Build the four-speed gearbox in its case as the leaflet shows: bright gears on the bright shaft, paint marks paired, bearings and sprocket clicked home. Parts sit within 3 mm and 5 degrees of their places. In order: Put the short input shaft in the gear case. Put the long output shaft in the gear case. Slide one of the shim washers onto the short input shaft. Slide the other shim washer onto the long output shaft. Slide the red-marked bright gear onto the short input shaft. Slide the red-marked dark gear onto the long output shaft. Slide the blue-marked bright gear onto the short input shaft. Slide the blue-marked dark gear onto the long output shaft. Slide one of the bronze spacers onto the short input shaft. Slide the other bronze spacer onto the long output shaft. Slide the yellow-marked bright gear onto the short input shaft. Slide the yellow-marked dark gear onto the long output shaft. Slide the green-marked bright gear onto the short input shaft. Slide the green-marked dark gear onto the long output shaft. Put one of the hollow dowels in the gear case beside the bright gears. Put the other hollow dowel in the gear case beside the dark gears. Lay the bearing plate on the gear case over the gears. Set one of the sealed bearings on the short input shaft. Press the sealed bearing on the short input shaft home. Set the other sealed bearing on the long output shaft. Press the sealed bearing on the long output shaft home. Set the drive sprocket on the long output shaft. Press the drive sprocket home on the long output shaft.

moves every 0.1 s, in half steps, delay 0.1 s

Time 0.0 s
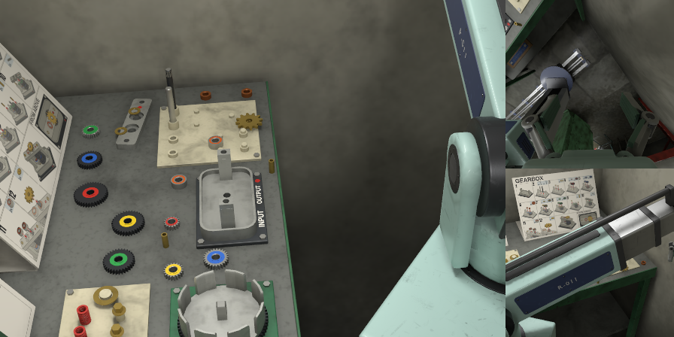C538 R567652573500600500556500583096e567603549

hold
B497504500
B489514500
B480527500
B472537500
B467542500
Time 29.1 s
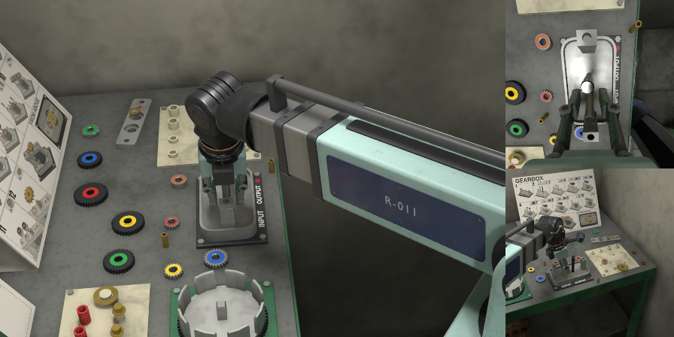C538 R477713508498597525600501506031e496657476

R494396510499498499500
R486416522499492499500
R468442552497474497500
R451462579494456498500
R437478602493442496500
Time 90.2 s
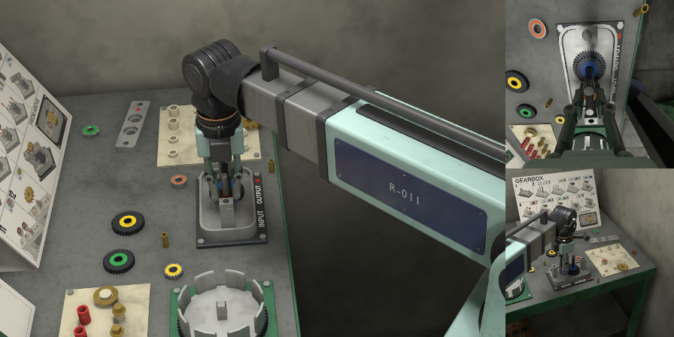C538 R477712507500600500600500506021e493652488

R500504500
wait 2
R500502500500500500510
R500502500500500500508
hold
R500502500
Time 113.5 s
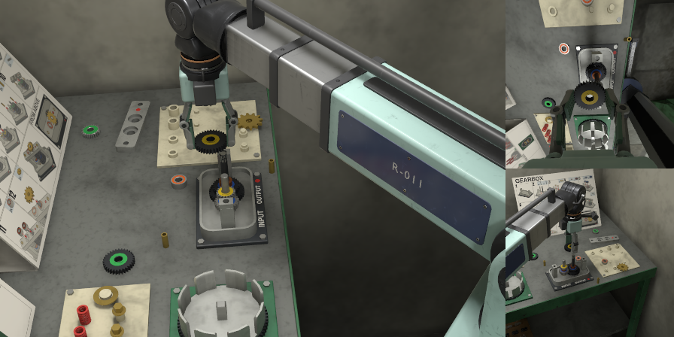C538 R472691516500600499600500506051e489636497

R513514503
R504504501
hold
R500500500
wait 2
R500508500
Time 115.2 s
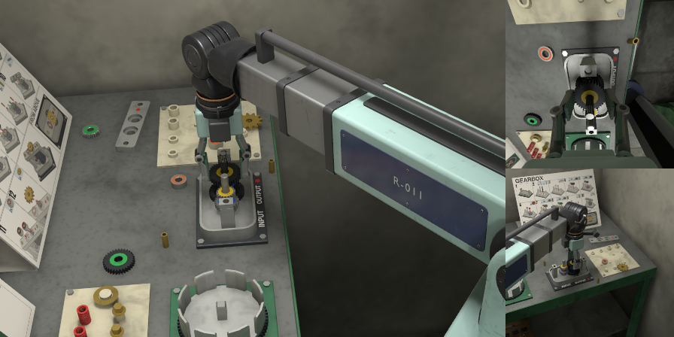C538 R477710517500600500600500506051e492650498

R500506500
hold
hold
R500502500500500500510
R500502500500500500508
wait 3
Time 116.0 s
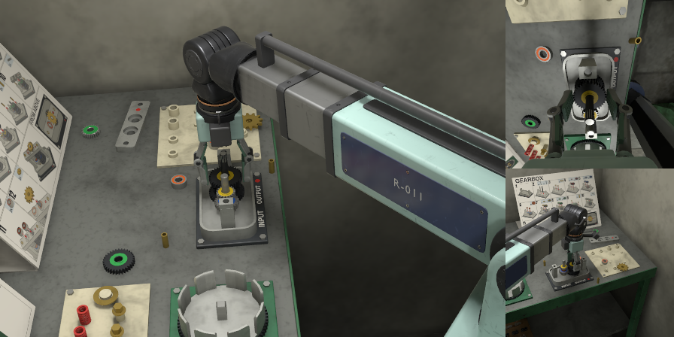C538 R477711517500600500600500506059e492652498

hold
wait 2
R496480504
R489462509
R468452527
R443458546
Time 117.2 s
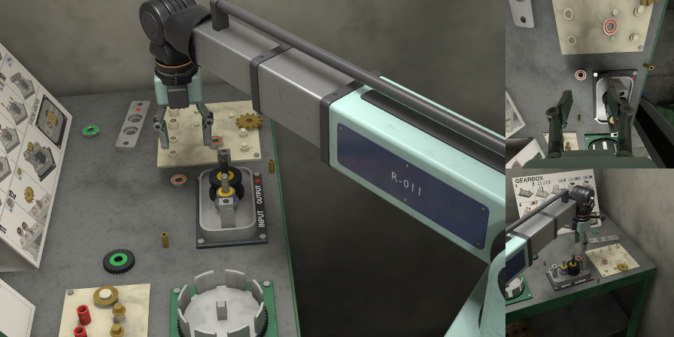C538 R459702532501600499600499506059e476644512

R399500584
R402504584
R402510584
R400514582
R400518582
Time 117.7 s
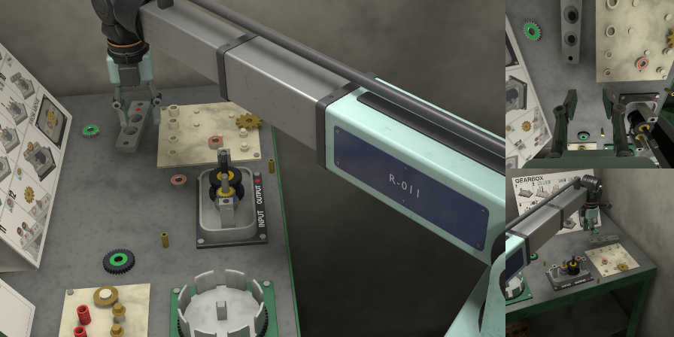C538 R437702550501600499600499505044e456645530

R401524581
R404532581
R410546578
R416558570
R437564553
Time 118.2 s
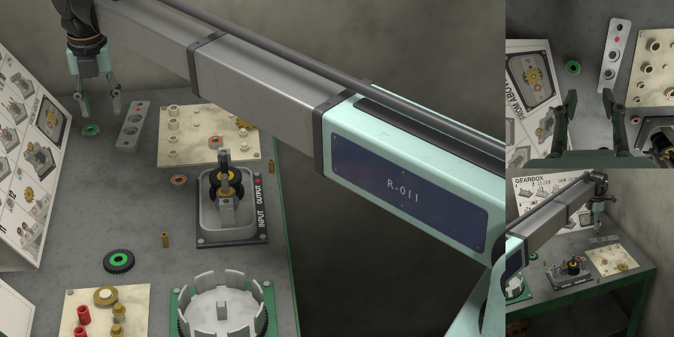C538 R417709567501600499600499505044e435650548

R457562534
R480544517
R492524506
hold
hold
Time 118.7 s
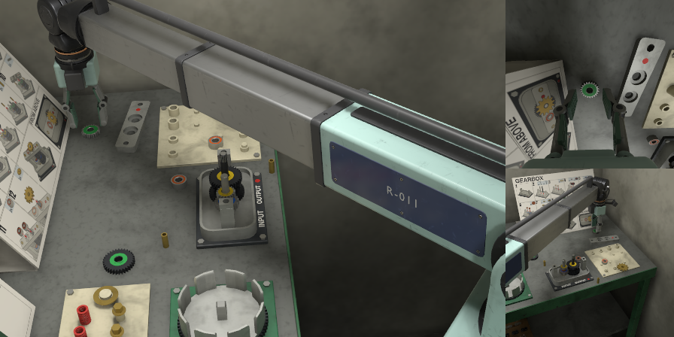C538 R410719573501600499600499505044e426660555

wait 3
R500520500
R500536500501500501500
R500536500
hold
hold
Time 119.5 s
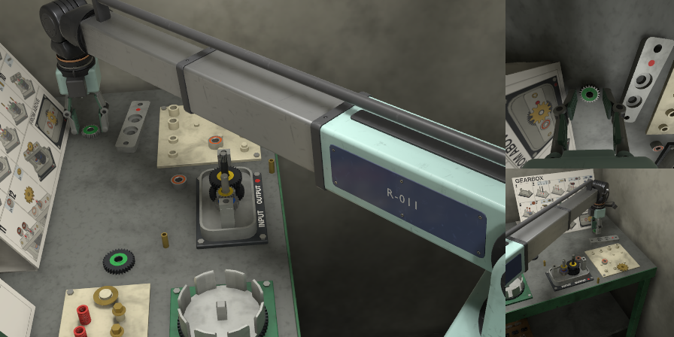C538 R410723573500600500600500505044e427664555

hold
R500500500500500500460
R500500500500500500460
R500500500500500500460
hold
R500500500500500500469
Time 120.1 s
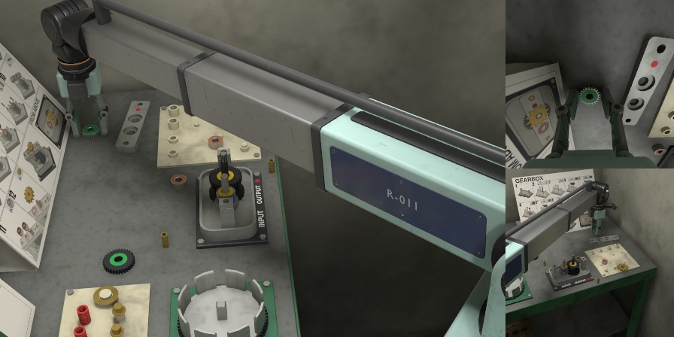C538 R410724573500600500600500505032e427664555

hold
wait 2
R501472499
R505442494
R521410479
R540396461
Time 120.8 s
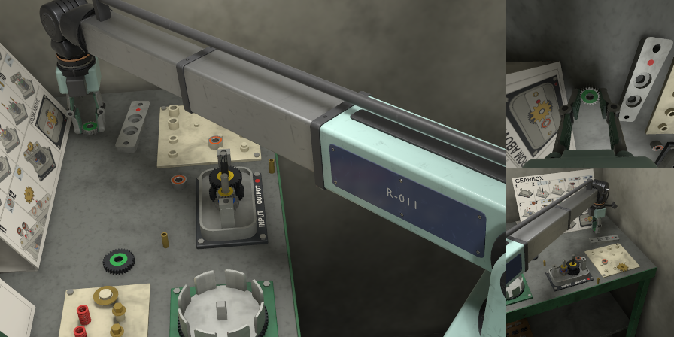C538 R410720573500600500600500505031e427661555

R562400440
R578414425
R588434413
R594448409
R598458405
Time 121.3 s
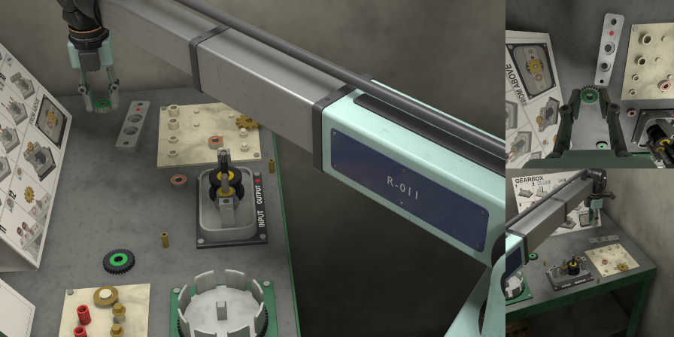C538 R422701561500600500600500505031e440644542

R599466403
R600474402
R600480402
R602484400
R602490400
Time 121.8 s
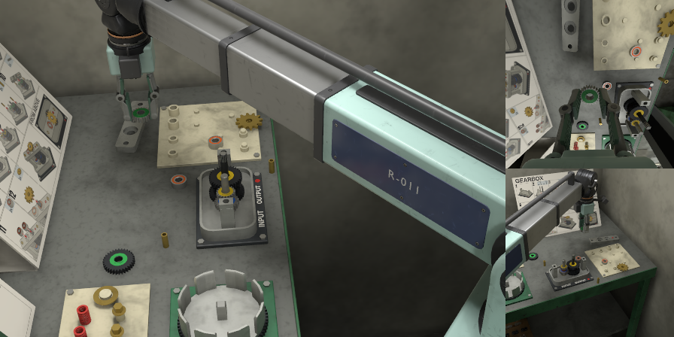C538 R443694540499600501600500506031e461637521

R602494400
R602500400
R602504400
R598512405
R582522420
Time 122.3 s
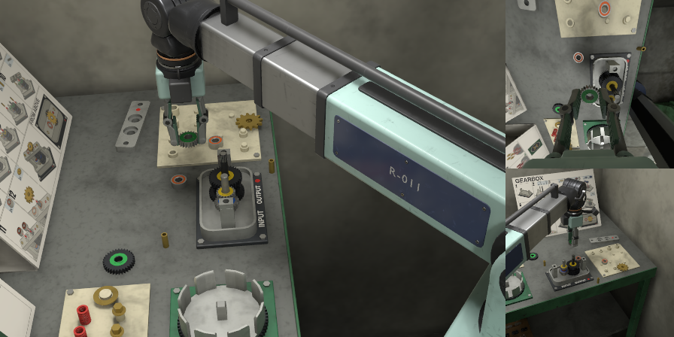C538 R465693519500600500600500505031e482637500

R560530441
R533524465
R515514484
hold
hold
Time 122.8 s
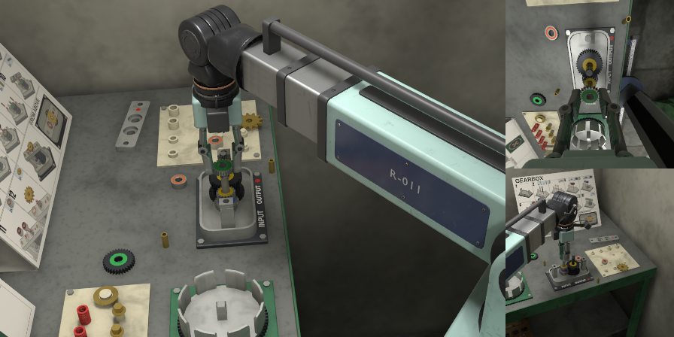C538 R477697507500600500600500505031e494641488

hold
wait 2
R500508500
R500516500
R500522500
R500524500
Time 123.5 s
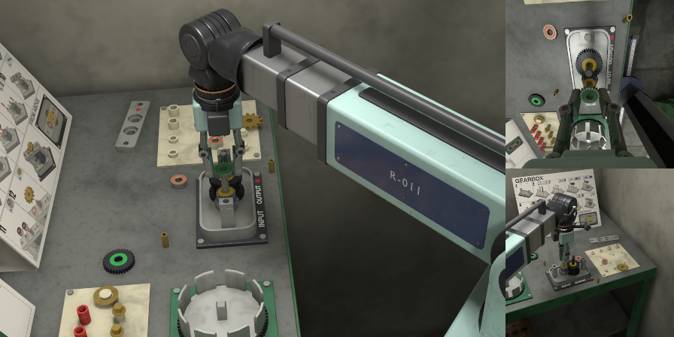C538 R477699507500600500600500505031e494642488

R500534500
R500540500
R500538500
R500530500
hold
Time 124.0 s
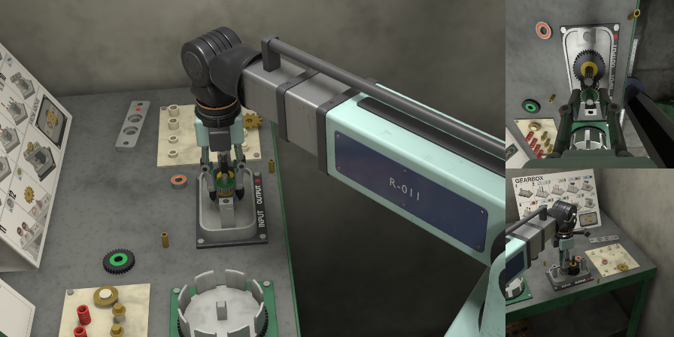C538 R477706507500600500600500505031e494648488

R500508500
hold
hold
R500502500500500500510
R500502500500500500508
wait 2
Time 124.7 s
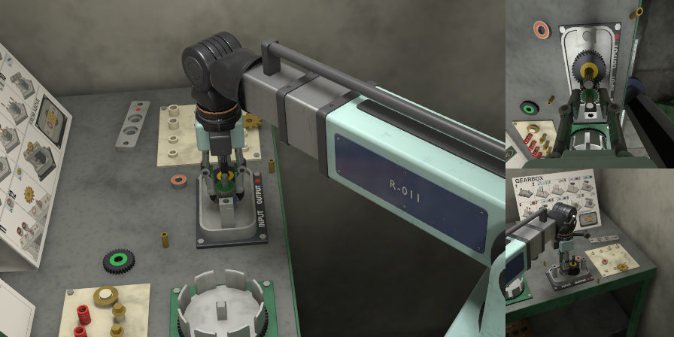C538 R477708507500600500600500505037e494649488

hold
hold
R500472500
R499446499
R490436494
R474446485
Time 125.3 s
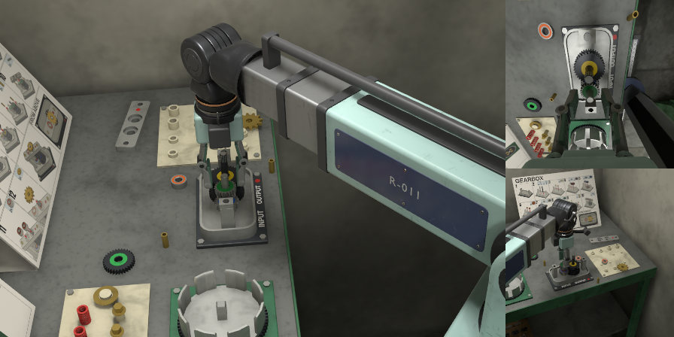C538 R477703507500600500600500505040e494646488

R442470469
R411492453500500500520
R389510441
R379522438
R377532436
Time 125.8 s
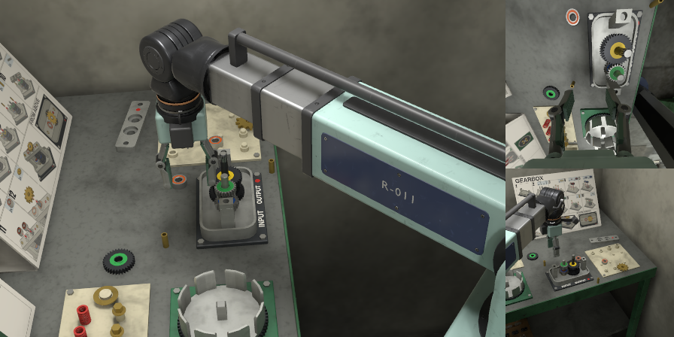C538 R464698500500600501600500506055e483641482

R380544436
R390560440
R403576449
R431584463
R456580477
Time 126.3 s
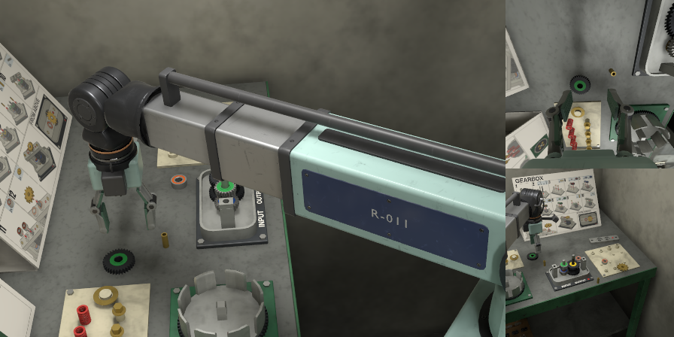C538 R438710486500600501600500506059e461650473

R481556488
hold
hold
R500502500
R500500500499500499500
hold
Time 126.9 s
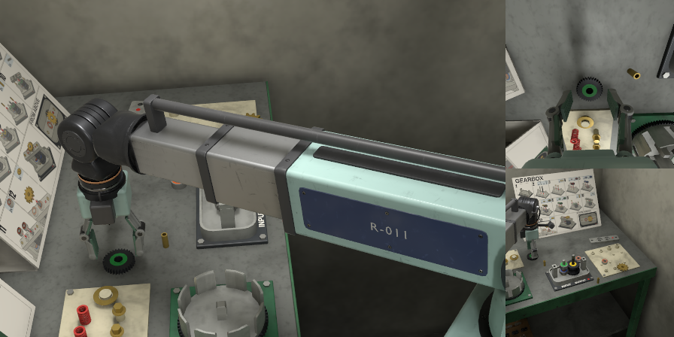C538 R434719484500600501600500505060e456659471

hold
hold
R500510500
R500520500
R500528500
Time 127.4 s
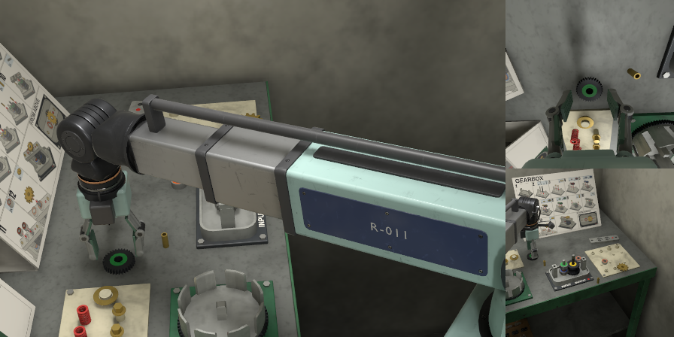C538 R434720484500600500600500505059e455659471

R500528500
R500520500
hold
hold
hold
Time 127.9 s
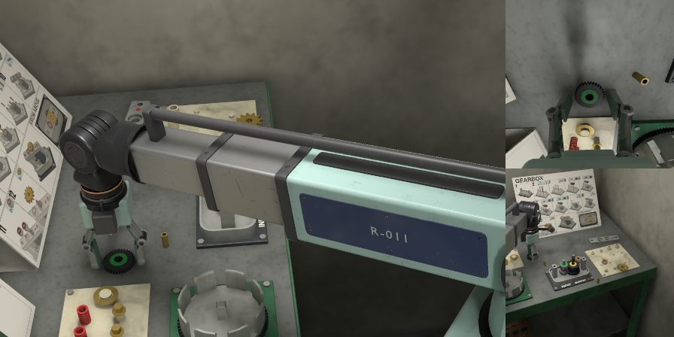C538 R434724484500600500600500506060e455663471

R500500500500500500460
R500500500500500500460
R500500500500500500460
R500500500500500500460
R500500500500500500490
R500500500500500500490
R500500500500500500490
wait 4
R500476500
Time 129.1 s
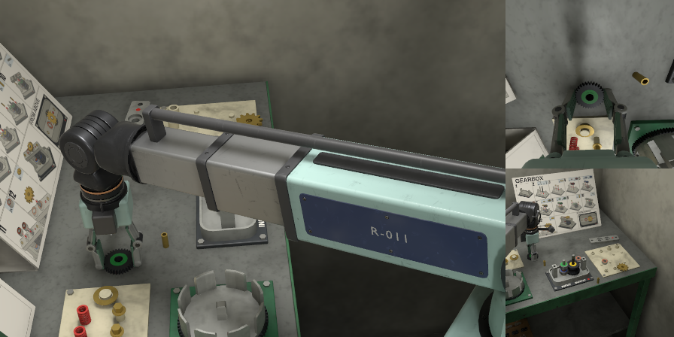C538 R434724484500600500600500506046e455664471

R503450503
R509416508
R519396514
R534390528
R549396538
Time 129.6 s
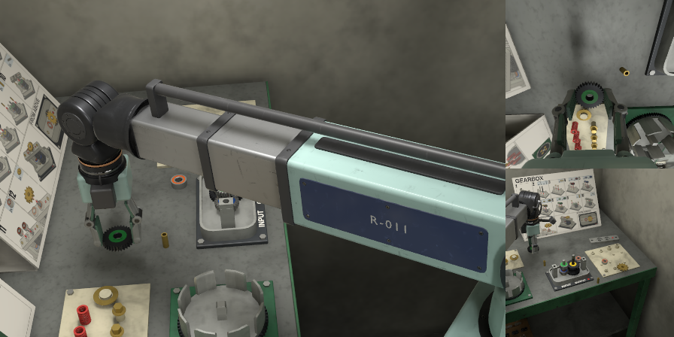C538 R436710486500600500600500505046e456654472

R567410551
R579424559
R588440567
R592454571
R595468574
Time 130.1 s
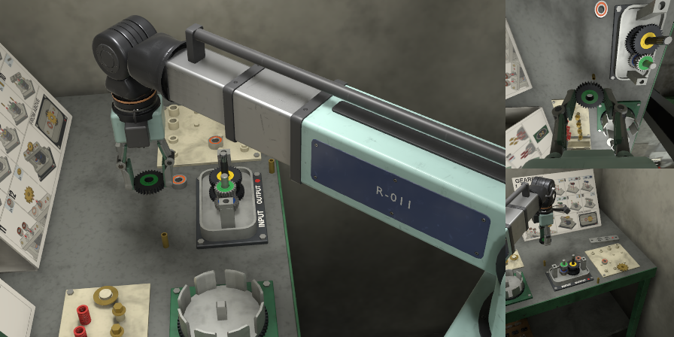C538 R451693497500600500600500506046e469638480

R599480575
R599492575
R595506571
R576520559
R554530542
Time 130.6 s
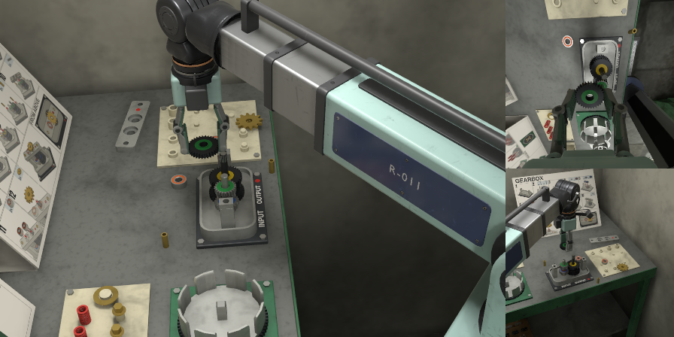C538 R472691513500600500600500505046e487635493

R528526522
hold
hold
hold
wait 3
R500508500
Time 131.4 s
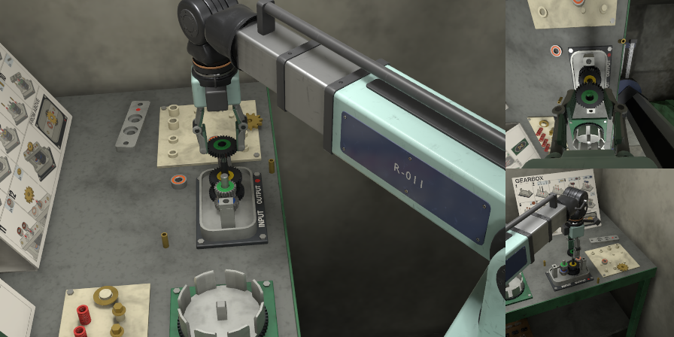C538 R477695517500600500600500506046e492638498

R500518500
R500526500
R500532500
R500544500
R500556500
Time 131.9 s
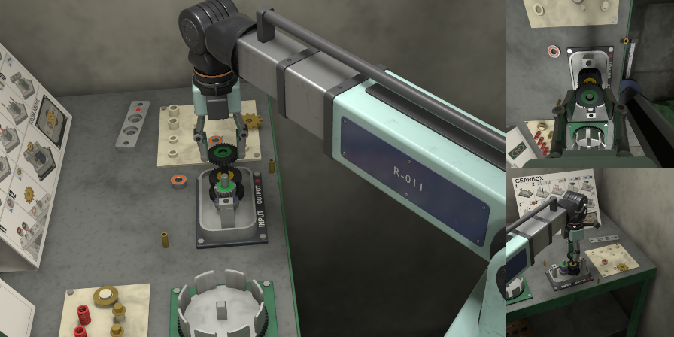C538 R477699517500600500600500506046e492641498

R500552500
R500538500
R501522499
hold
R500502500
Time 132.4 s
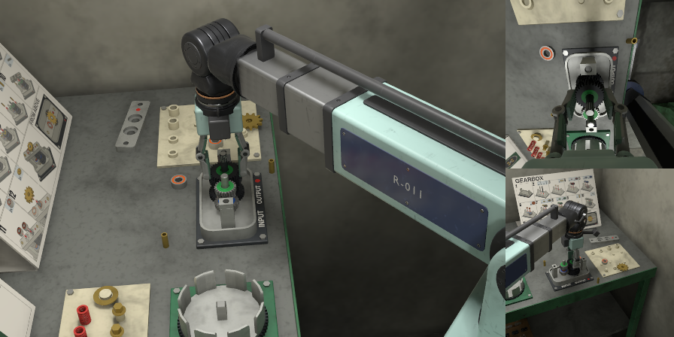C538 R477708517500600500600500506047e492649498

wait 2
R500502500500500500510
R500502500500500500508
hold
R500500500
hold
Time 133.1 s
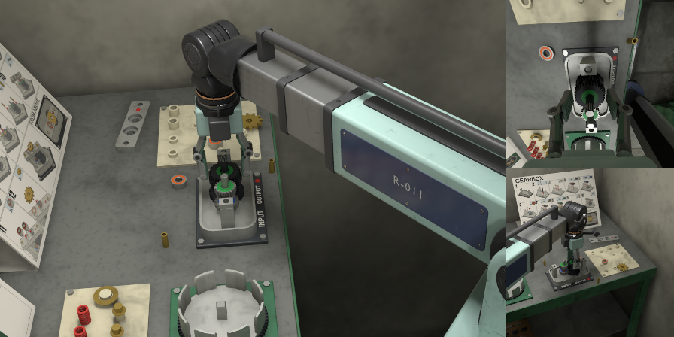C538 R477708517500600500600500506055e492650498

hold
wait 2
R500474500
R501450501
R504432504
R511434512
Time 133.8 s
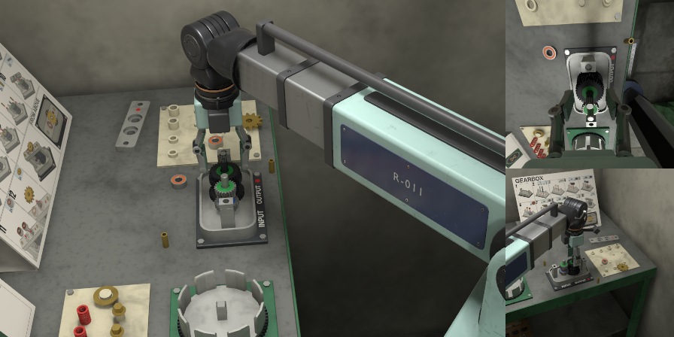C538 R477703517500600500600500506055e492647498

R530454535500496500500
R553478558500490500500
R571506577500486500500
R577532585500484500500
R570560578500486500500
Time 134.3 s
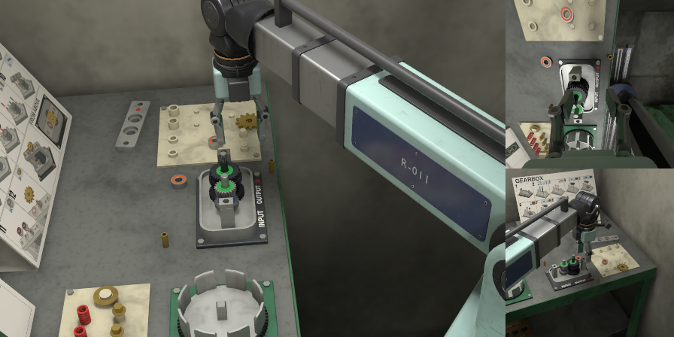C538 R484696525500600500600500510055e499640505

R559582566500488500472
R541590544
R523580526501496499500
R510554509
R503526503
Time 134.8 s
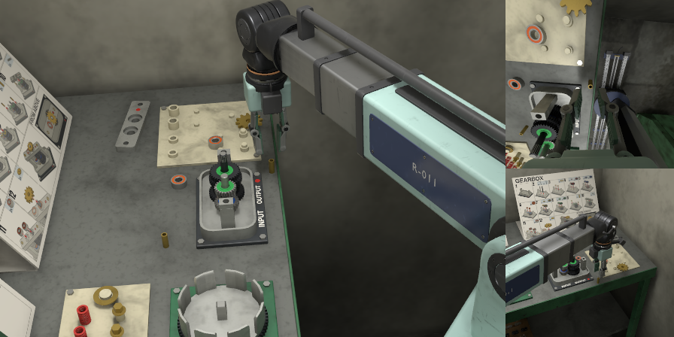C538 R496713538500600500598500518026e508653516

hold
hold
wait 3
R500512500
R500526500
R500536500
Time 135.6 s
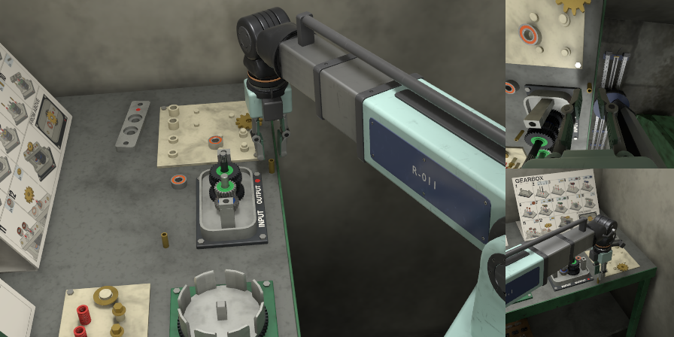C538 R496715538500600500598500518027e508656516

R500536500
R500524500
hold
R500504500
hold
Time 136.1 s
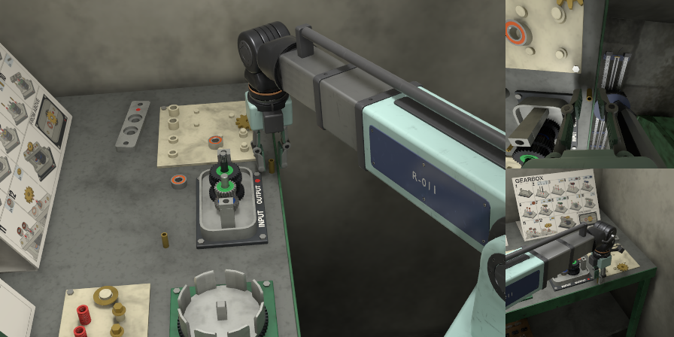C538 R496721538500600500598500518027e508661517

R500500500499500501474
hold
hold
hold
hold
hold
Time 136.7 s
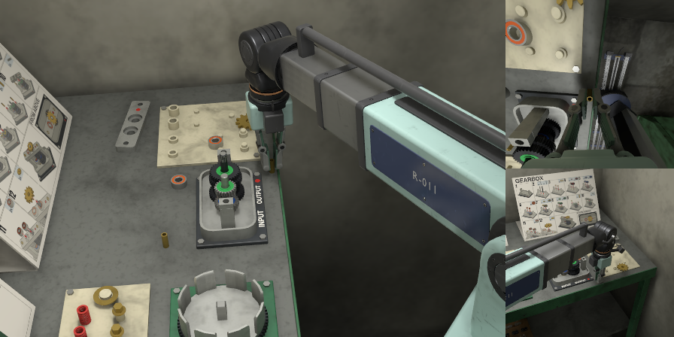C538 R496721538500600499598500518009e508661517

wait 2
R499472499
R497440495
R490406478
R480392456500504500500
R469398427500506500500
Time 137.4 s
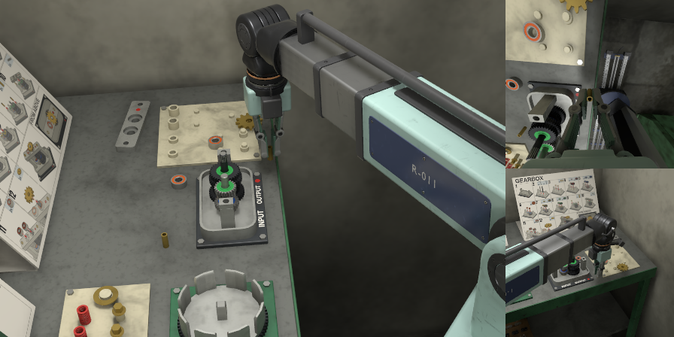C538 R495711536500600500598500518009e508654516

R459414405500510500500
R451438387500510500500
R446458377500512500500
R444480370499512501500
R446498374499512501500
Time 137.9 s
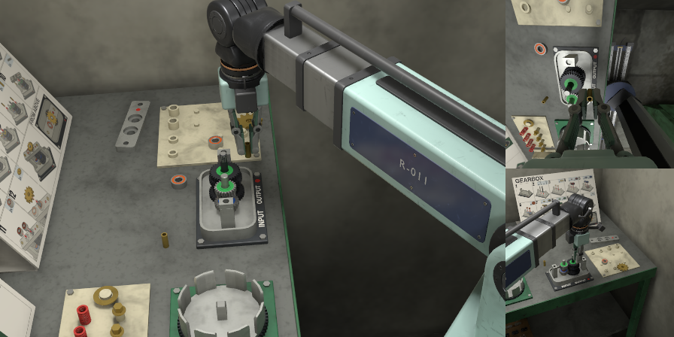C538 R486696515500600500599500511009e501640497

R456520396
R467534425499506501500
R482530460
hold
hold
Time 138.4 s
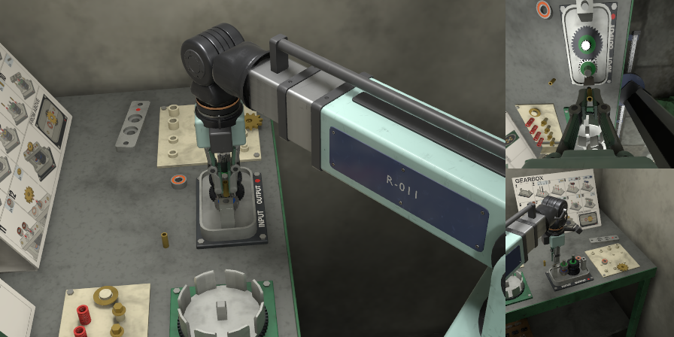C538 R478700497499600500600501505009e496642479

hold
R500500500
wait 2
R500510500
R500520500
R500526500
R500524500
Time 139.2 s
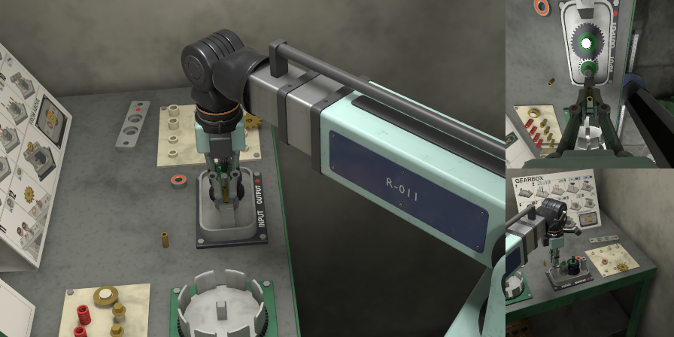C538 R478702497499600500600501505009e496644479

R500516500
hold
hold
R500502500500500500513
hold
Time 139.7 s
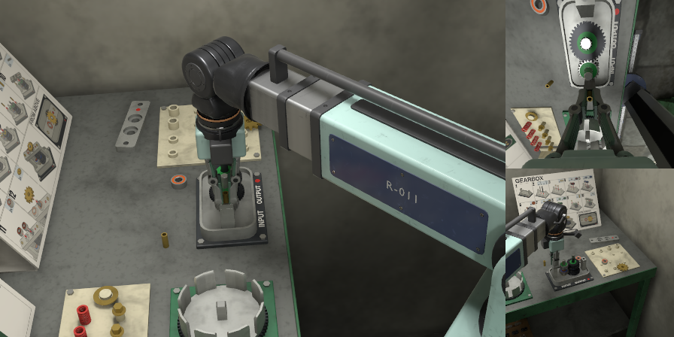C538 R478704497499600500600501505009e496646479

hold
hold
R500500500
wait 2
R500478500
R494456500
R471448496
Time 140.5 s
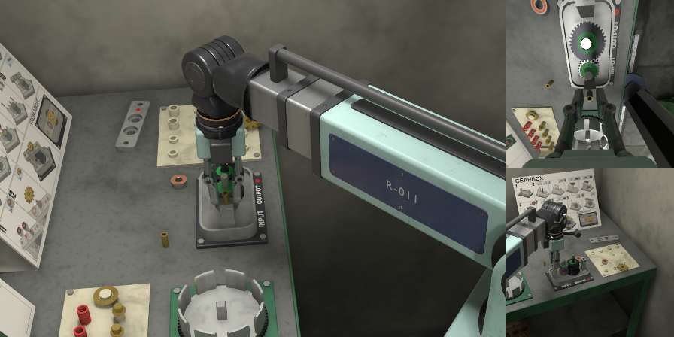C538 R478703497499600500600501505022e496646479

R444458491500500500504
R413486487500500497500
R391514484
R391552484
R406580486
